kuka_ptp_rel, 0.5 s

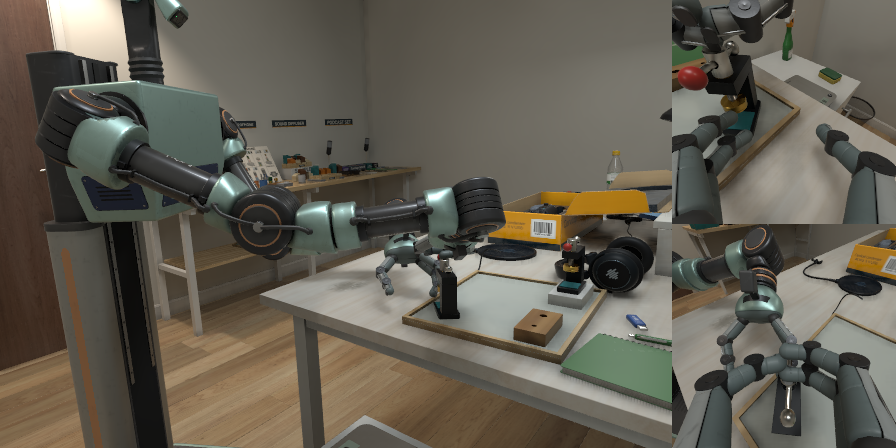R joints 56 -5 40 58 -102 0, 623 8 876, -20 84 -50, 97 24 1, 0, tips 0 -6 129, 12 4 130, -12 2 127. L joints 23 -3 82 58 -89 18, 566 17 797, 13 -87 -47, -99 -15 0, 78, tips 0 45 146, 12 -58 145, -12 -43 146. Torso joints 591. Base. Camera 587 -872 1108, -18 96 -19, 98 17 -6

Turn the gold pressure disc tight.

R: PTP_REL {A1 0.06, A2 -0.04, A3 -0.11, A4 -0.06, A5 0.05, A6 -0.01}
R: GRIP(0.5)
L: PTP_REL {A1 8.95, A2 -0.49, A3 -14.12, A4 -0.18, A5 3.22, A6 -4.10}
L: GRIP(71.3)
L: SET_index({index_x 0.0, index_y -10.5, index_z 1.1})
SET_base({forward -0.2, left 0.0, turn_left -0.04})
